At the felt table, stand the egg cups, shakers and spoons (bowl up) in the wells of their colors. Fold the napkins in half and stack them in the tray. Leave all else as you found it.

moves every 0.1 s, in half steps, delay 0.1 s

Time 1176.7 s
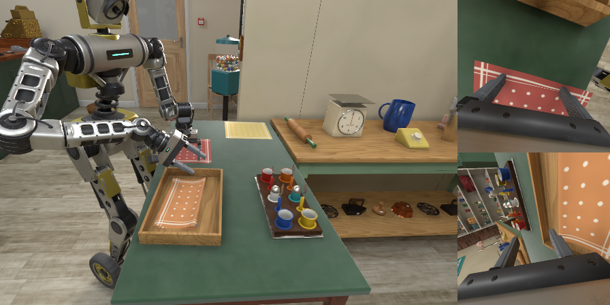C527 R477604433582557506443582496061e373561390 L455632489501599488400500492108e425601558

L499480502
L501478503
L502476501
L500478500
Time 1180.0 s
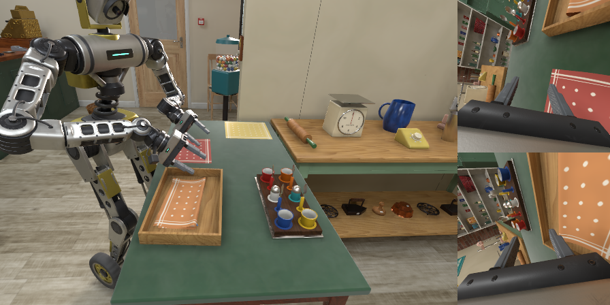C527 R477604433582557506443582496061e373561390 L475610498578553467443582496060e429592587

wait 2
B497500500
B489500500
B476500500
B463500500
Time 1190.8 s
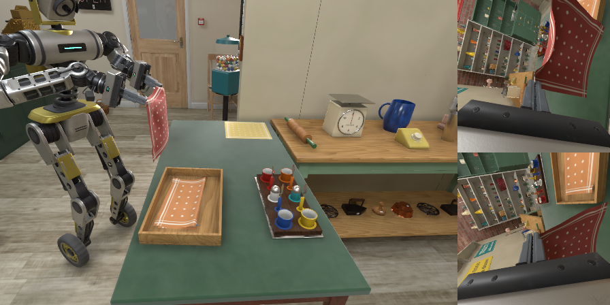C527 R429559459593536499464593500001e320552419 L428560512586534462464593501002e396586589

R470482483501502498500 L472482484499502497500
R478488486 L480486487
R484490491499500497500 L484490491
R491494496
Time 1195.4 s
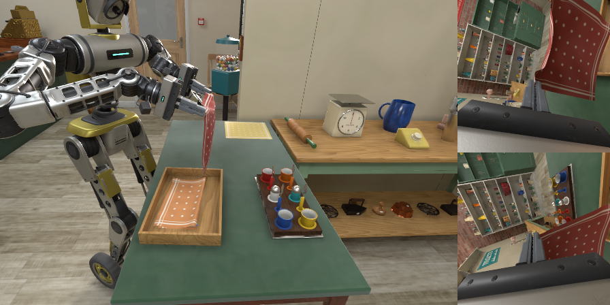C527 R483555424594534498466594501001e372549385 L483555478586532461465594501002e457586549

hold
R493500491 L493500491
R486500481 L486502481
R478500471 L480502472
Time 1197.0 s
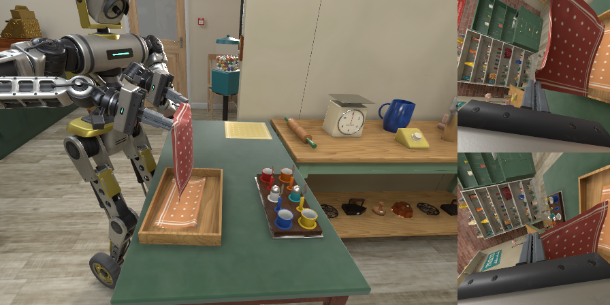C527 R463557399594534498466594501001e341535384 L464558453586532460465594501002e437590523

R464514471499500502500 L464520471500500504500
R466514477501500503500 L467518475e490494483
R471514481501500503500 L472516479e499494487
R480512485 L480512487499502502500e502494490
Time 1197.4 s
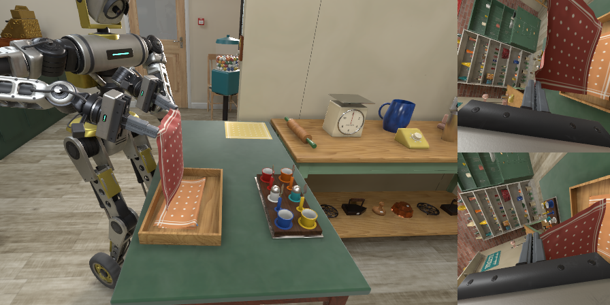C527 R455560393593536497464593502001e333530386 L456562446585534460463593501002e432589519

R487508490499500502500 L484510491e503494493
R492504494 Le504494495
hold
hold
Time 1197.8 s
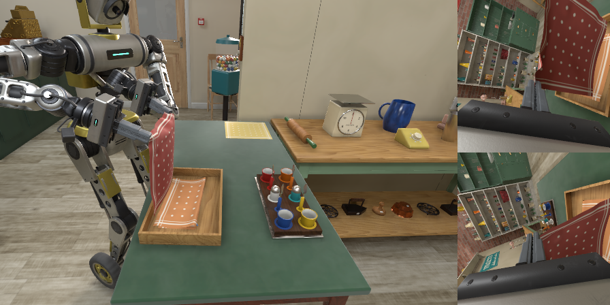C527 R452562390593537497463593501001e330529387 L453564444585535460463593501002e433588518

hold
hold
L500500500
R499500502 L497500501
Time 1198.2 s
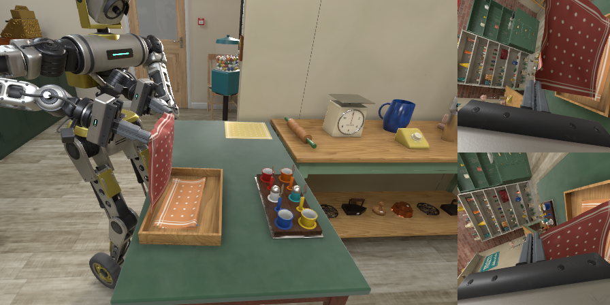C527 R452562390593537497463593501001e330529387 L453564444585535460462593501002e433588518

hold
hold
hold
hold
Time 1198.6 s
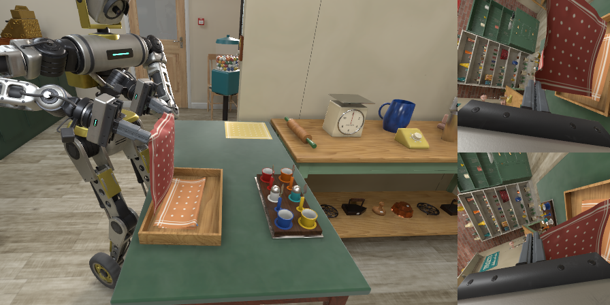C527 R452562390593537497463593501001e330528387 L452564444585535460463593501002e433588518

hold
hold
hold
hold
hold
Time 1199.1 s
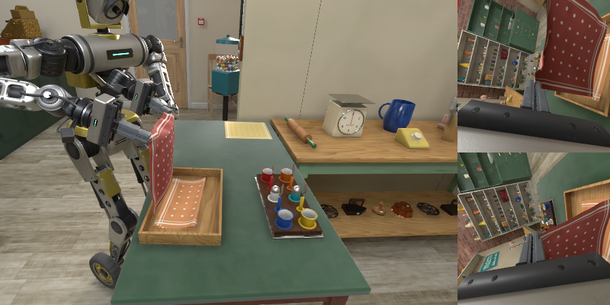C527 R452562390593537497463593501001e330528387 L452564444585535460463593501002e433588518

hold
R500506500 L500506500502498501500
R501512503501500503500 L501514503501498503500
R502520505500500504500 L502522505500500504500
R502526505500500504500 L504528506500500504500
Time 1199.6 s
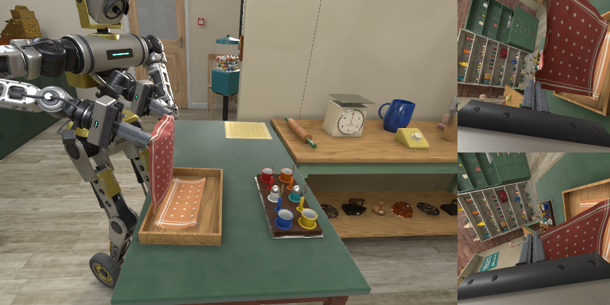C527 R452564391592539498462592502001e330529387 L452566445585536461461592501002e433589518

R505530504500500504500 L507530505500500504500
R507530503499502506500 L507530503499500506500
R512528503499502506500 L512528503499500506500
R516526503499500506500 L516526503499500506500
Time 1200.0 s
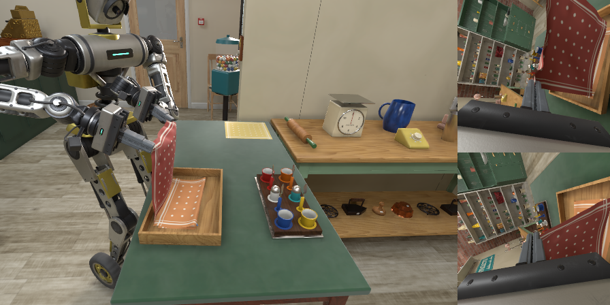C527 R453570392591542497458591502001e333531386 L454573446583539460457590501002e432591522

R519524502502500505500 L521524502502500505500
R522520501500500504500 L522522501502500505500
R522520499499500506500 L522520501499500506500
R522520499499500506500 L522520501499500506500
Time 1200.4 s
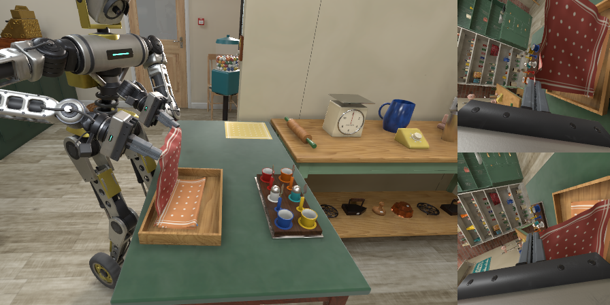C527 R457575392589546497454589502001e338535385 L458578446581543461454589502002e433592525

R522520499500500504500 L522522499500500504500
R522520499500500504500 L524520500500500504500
R522520499499500506500 L522520499499500506500
R522520499499500506500 L522520499499500506500
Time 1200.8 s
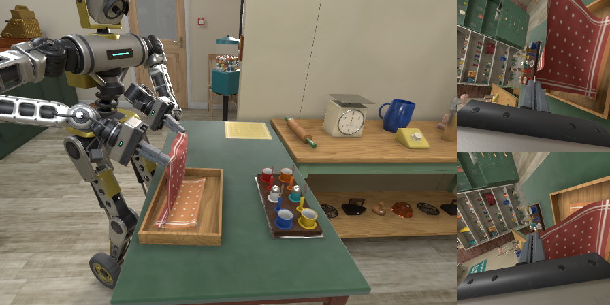C527 R462579392587550497450587502001e343539384 L463582446579546461450587501002e434593528

R522520499500500504500 L522520499500500504500
R522520499500500504500 L522520499500500504500
R522520499499500506500 L522520499499500506500
R522520499501500507500 L522520499499500506500
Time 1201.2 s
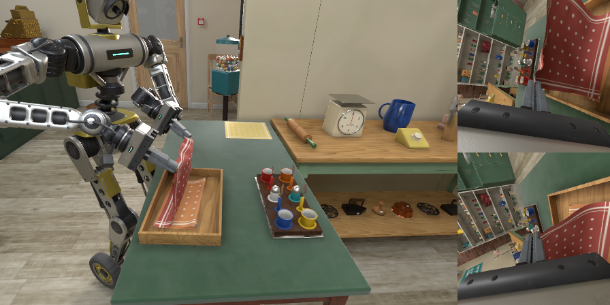C527 R467584392585553497447585502001e349542383 L468586445578549461447585501002e435593530

R523520497 L523520501501500507500
R523520497500502504500 L522520499
R522520499499500506500 L522520499500500504500
R522518499499500506500 L522520499499500506500
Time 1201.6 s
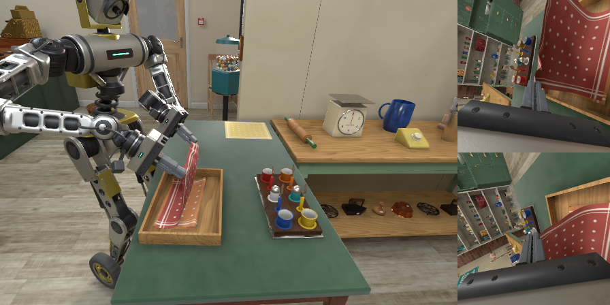C527 R472588391582557497443582502001e356545383 L473591445576553461444582502002e436593531

R522520499500500504500 L522518499499500506500
R522520499500500504500 L522518499500500504500
R522520499500500504500 L522520501500500504500
R522520499500500504500 L522520499499500506500
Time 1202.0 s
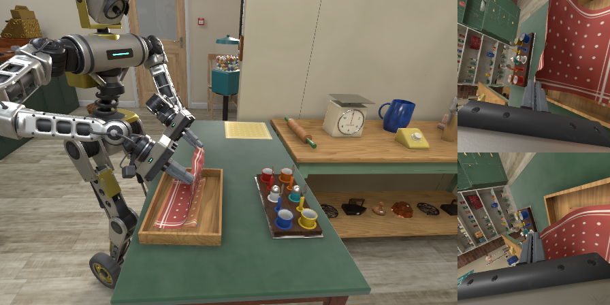C527 R477592391580560498440580502001e362547384 L478595445573556461440580502002e438593533

R522520501500500504500 L522520499499500506500
R522520499499500506500 L522520499500500504500
R522520499499502506500 L523520501500500504500
R522518499500502504500 L522518499499502506500
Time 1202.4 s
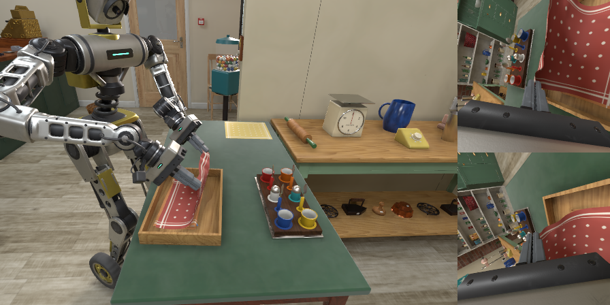C527 R482597391578563498437578502001e368549385 L483599445571558461437578501002e439593534

R520518500500500504500 L520516500
R516514498 L518514499500500504500
R513512499499500502500 L513512499
R509508500499500502500 L507508499
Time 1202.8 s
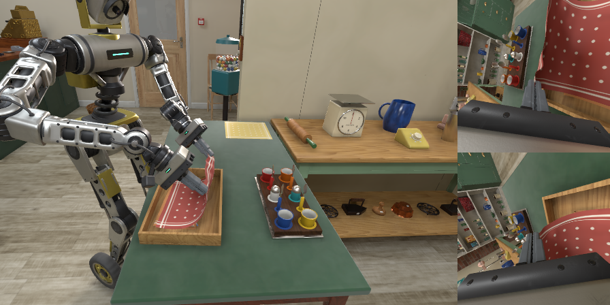C527 R486600390576565497435576502001e373550386 L487603445569561461435576501002e441593534

hold
hold
R500500500 L500500500
hold
